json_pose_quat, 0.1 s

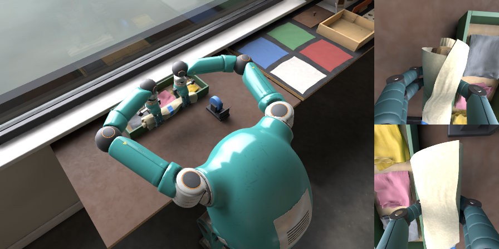R 539 -84 117, 0 0 -100, -100 -1 0, 9, tips 0 -14 144, 12 12 145, -12 13 145. L 531 86 118, 0 -1 -100, 100 0 0, 22, tips 0 19 145, 12 -21 146, -12 -18 145. Base. Camera -185 440 1119, 48 -37 -80, -63 -78 -2
{"right": {"position": [0.539, -0.084, 0.117], "rotation": [0.001, -0.711, 0.704, 0.000], "gripper": 0.009, "thumb": [0.000, -0.014, 0.144], "index": [0.012, 0.012, 0.145], "middle": [-0.012, 0.013, 0.145]}, "left": {"position": [0.531, 0.086, 0.118], "rotation": [0.002, 0.706, 0.708, -0.005], "gripper": 0.022, "thumb": [0.000, 0.019, 0.145], "index": [0.012, -0.021, 0.146], "middle": [-0.012, -0.018, 0.145]}, "base": [0.000, 0.000, 0.000]}

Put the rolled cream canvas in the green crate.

{"right": {"position": [0.565, -0.087, 0.118], "rotation": [0.004, -0.708, 0.706, -0.004], "gripper": 0.000, "thumb": [0.000, -0.003, 0.140], "index": [0.012, 0.006, 0.143], "middle": [-0.012, 0.006, 0.143]}, "left": {"position": [0.559, 0.083, 0.119], "rotation": [0.007, 0.706, 0.708, 0.000], "gripper": 0.007, "thumb": [0.000, 0.008, 0.140], "index": [0.012, -0.011, 0.143], "middle": [-0.012, -0.011, 0.143]}}
